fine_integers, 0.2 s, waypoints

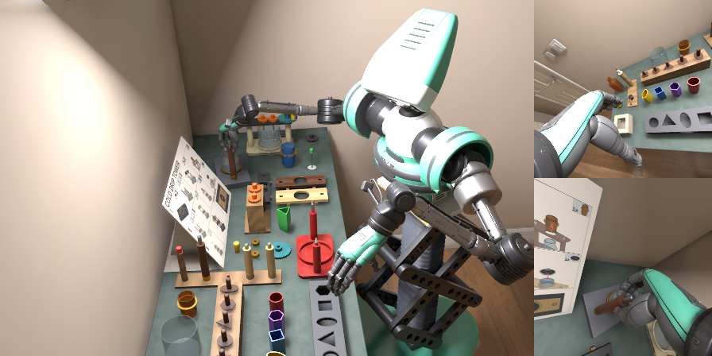R 430 -571 163, 0 0 -100, 49 -87 0, 17, tips 14 31 123, 24 64 125, 6 63 125, -10 41 57, -22 40 52. L 471 370 309, 0 0 -100, -100 0 0, 96, tips 15 12 123, 21 -106 124, 4 -106 125, -12 -107 122, -28 -104 102. Base. Camera 990 1210 1226, -31 -78 -54, -91 41 -8
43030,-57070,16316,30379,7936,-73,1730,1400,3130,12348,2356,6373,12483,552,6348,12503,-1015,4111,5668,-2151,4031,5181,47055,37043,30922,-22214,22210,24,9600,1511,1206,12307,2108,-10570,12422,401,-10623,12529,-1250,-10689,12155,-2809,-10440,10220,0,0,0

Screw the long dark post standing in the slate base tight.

43034,-57080,16481,31113,3897,-191,250,1744,4446,11949,2225,5573,12236,621,5678,12250,-1047,4107,5641,-2129,4092,5117,47095,37090,30881,-22220,22219,15,9600,1511,1206,12307,2108,-10570,12422,401,-10623,12529,-1250,-10689,12155,-2809,-10440,10220,6,-15,5
